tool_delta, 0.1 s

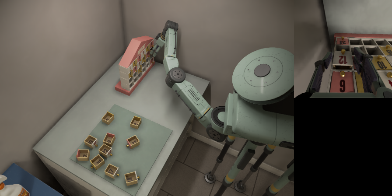R 48 1078 1350, -38 90 20, -47 0 -88, 58. Base. Camera 1255, -1 76 65, 100 1 0

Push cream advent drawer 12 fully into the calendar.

R508500496500500500506 B500500500
